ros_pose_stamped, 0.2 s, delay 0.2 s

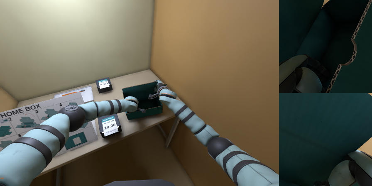R 648 -129 973, 57 23 -79, 82 -14 55, 30, tips 12 18 105, 17 60 105, 3 61 105. L 584 -1 822, 3 0 -100, -99 16 -3, 24, tips 10 -22 103, 15 -59 104, 3 -59 104. Base. Head -2 40. Camera 94 -13 1441, 73 -2 -68, -3 -100 -1
right_pose: {position: {x: 0.6478, y: -0.1288, z: 0.9728}, orientation: {x: 0.691, y: 0.647, z: 0.301, w: 0.117}}
right_gripper: {position: 0.0299}
right_thumb: {thumb_x: 0.0124, thumb_y: 0.0182, thumb_z: 0.1046}
right_index: {index_x: 0.0175, index_y: 0.0605, index_z: 0.1053}
right_middle: {middle_x: 0.0033, middle_y: 0.0609, middle_z: 0.1050}
left_pose: {position: {x: 0.5836, y: -0.0012, z: 0.8222}, orientation: {x: -0.649, y: 0.760, z: -0.010, w: 0.014}}
left_gripper: {position: 0.0240}
left_thumb: {thumb_x: 0.0102, thumb_y: -0.0223, thumb_z: 0.1034}
left_index: {index_x: 0.0152, index_y: -0.0590, index_z: 0.1038}
left_middle: {middle_x: 0.0033, middle_y: -0.0588, middle_z: 0.1044}
base: {forward: 0.0000, left: 0.0000, turn_left: 0.000}
head: {pan: -0.034, tilt: 0.695}

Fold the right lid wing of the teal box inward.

right_pose: {position: {x: 0.6472, y: -0.1308, z: 0.9722}, orientation: {x: 0.696, y: 0.648, z: 0.287, w: 0.119}}
right_thumb: {thumb_x: 0.0125, thumb_y: 0.0182, thumb_z: 0.1046}
right_index: {index_x: 0.0178, index_y: 0.0600, index_z: 0.1053}
right_middle: {middle_x: 0.0033, middle_y: 0.0602, middle_z: 0.1051}
left_pose: {position: {x: 0.5913, y: 0.0017, z: 0.8160}, orientation: {x: -0.649, y: 0.761, z: -0.008, w: 0.007}}
left_gripper: {position: 0.0235}
left_thumb: {thumb_x: 0.0128, thumb_y: -0.0216, thumb_z: 0.1038}
left_index: {index_x: 0.0173, index_y: -0.0575, index_z: 0.1048}
left_middle: {middle_x: 0.0034, middle_y: -0.0582, middle_z: 0.1048}
base: {forward: 0.0009, left: 0.0007, turn_left: 0.000}
